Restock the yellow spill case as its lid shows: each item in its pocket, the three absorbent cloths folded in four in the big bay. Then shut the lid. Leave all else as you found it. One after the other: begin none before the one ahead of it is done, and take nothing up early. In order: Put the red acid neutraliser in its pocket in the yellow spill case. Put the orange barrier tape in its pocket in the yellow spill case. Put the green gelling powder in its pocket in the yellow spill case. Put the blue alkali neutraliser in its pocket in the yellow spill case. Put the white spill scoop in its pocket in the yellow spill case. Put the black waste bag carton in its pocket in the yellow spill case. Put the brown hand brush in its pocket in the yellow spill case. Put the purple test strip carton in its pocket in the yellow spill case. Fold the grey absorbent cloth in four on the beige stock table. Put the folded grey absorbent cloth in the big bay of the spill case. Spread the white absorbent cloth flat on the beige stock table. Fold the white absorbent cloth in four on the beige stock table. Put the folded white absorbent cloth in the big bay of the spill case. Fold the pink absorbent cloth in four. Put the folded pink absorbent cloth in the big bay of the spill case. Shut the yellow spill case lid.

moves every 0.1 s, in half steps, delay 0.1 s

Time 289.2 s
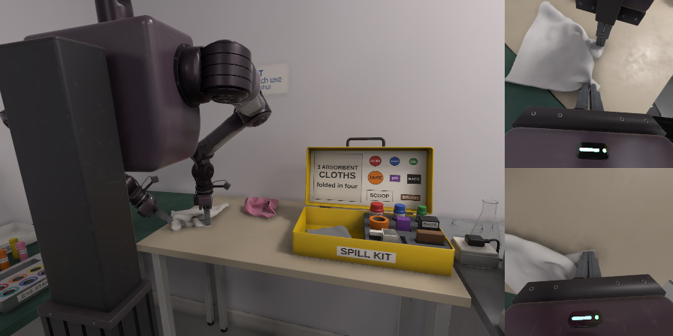C513 R449615500500600500511500401001e500505464 L414607495563574523534500406003e319501466

R525504477500512500500
R525504477499510498500
R525502475497510499500
R525502475498510501500
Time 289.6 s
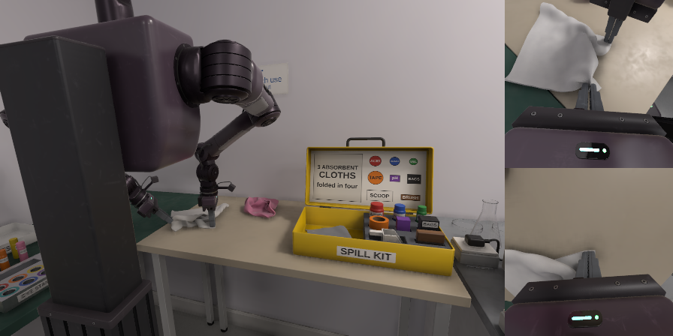C513 R454615496500600501502501400001e507505462 L414607495563574523534500406003e319501466

R526502474500510500500
R526502474500510500500
R525502475500510500500
R523502476500510500500
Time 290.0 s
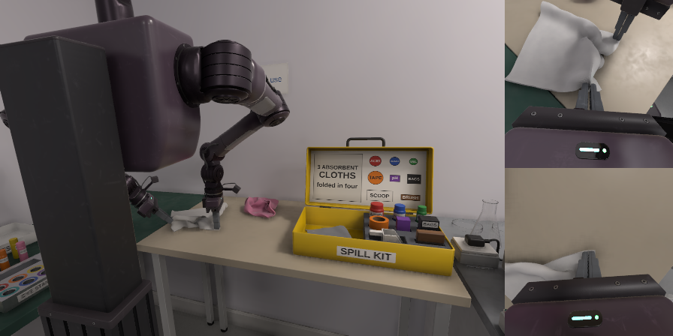C513 R459615491500600501494501400001e514505460 L414607495563574523534500406003e319501466

R523502476499510498500
R523502476499508498500
R521502477498508501500
R520502479498508501500
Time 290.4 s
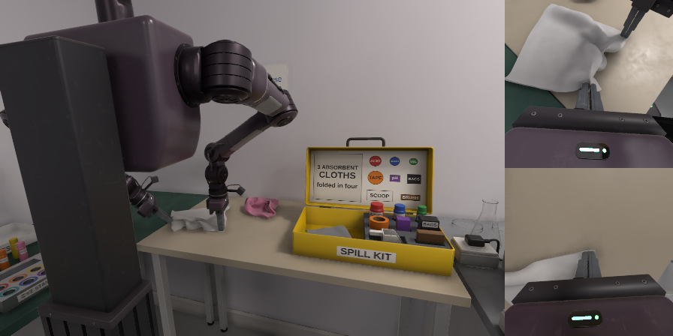C513 R464615486500600501487501401001e519505457 L414607495563574523534500406003e319501466

R517502483500506500500
R514502486500504500500
hold
hold
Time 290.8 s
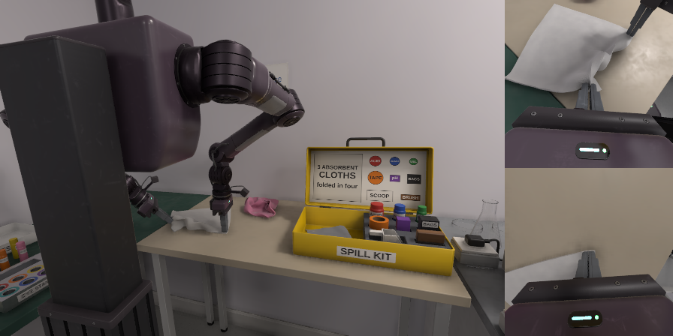C513 R467615483500600500482500402001e523505455 L414607495563574523534500406003e319501466

hold
hold
hold
L499498496499504509500
L495500493498508516500
